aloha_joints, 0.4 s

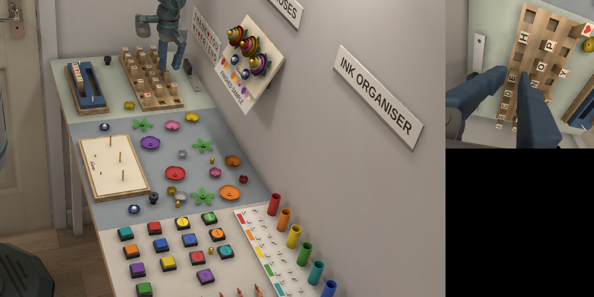R joints 3 59 74 0 47 -76, 702 -30 926, 0 0 -100, -96 28 0, 26. Torso joints 300. Base. Camera -222 -1349 1886, 54 57 -62, 79 -60 13
[0.044, 1.024, 1.298, -0.001, 0.817, -1.327, 0.29, 0.300, 0.000, 0.000, 0.000]

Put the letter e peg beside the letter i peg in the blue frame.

[0.044, 1.032, 1.297, -0.002, 0.803, -1.326, 0.29, 0.301, 0.000, 0.000, 0.000]
